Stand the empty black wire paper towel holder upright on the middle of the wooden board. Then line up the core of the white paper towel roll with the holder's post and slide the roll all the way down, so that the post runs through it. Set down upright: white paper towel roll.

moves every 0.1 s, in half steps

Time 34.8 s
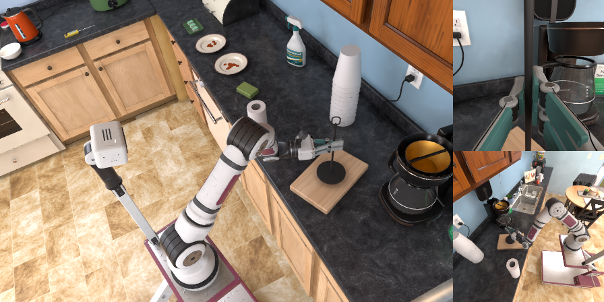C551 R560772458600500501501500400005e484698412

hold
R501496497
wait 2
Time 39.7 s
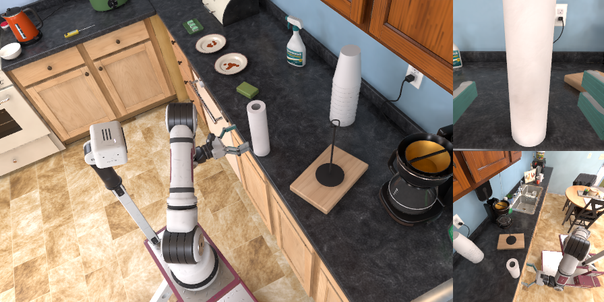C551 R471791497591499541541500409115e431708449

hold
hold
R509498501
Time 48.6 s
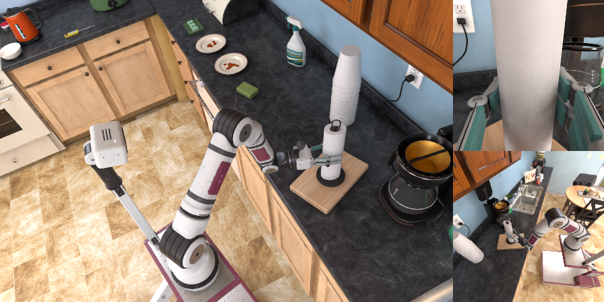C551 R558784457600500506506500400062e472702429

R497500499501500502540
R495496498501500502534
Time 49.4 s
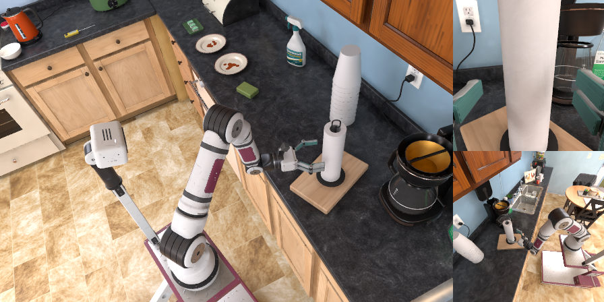C551 R541782456600500506506500400105e466698430

R430480492
R446482494
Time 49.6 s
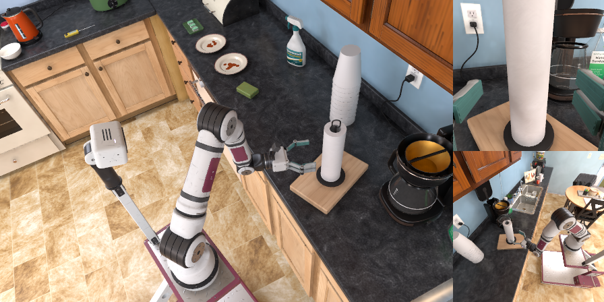C551 R534780456600500506506500400105e462696430

R464484495
R480488498
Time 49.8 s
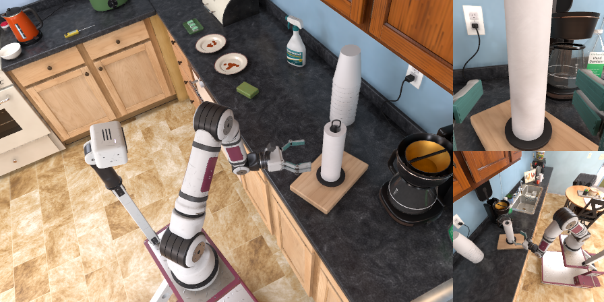C551 R531779455600500506506500400105e460694429

R491492499
hold
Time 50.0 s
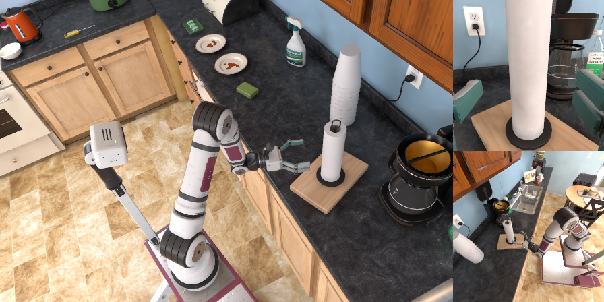C551 R530779456600500506506500400105e459694429

R499498498
hold
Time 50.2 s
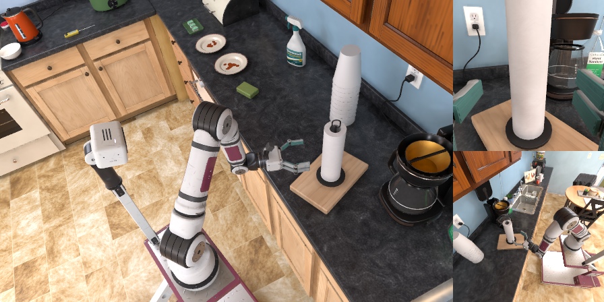C551 R530779456600500506506500400105e459694429

hold
hold
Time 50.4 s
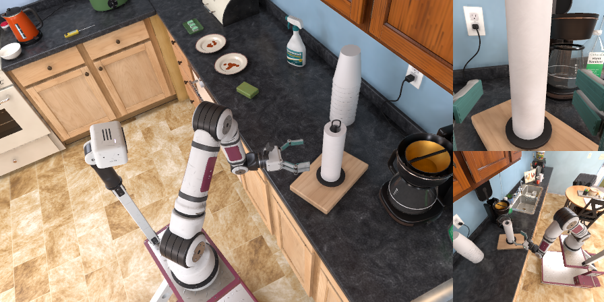C551 R530779456600500506506500400105e459694429

hold
hold
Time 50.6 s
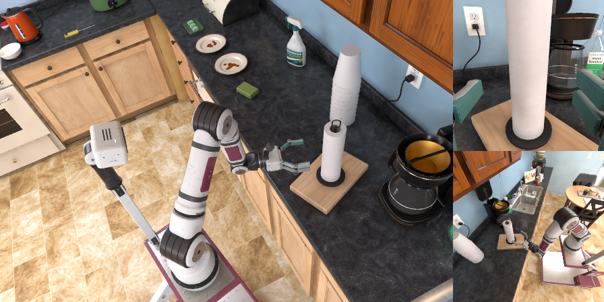C551 R530779456600500506506500400105e459694429

hold
hold
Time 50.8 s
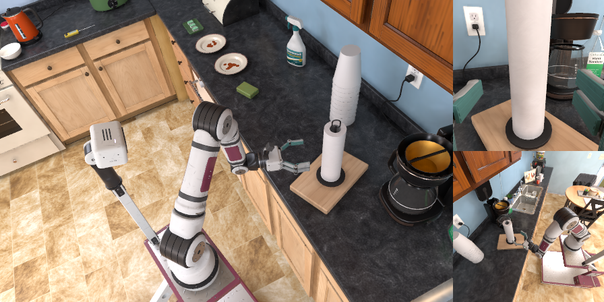C551 R530779456600500506506500400105e459694429

done
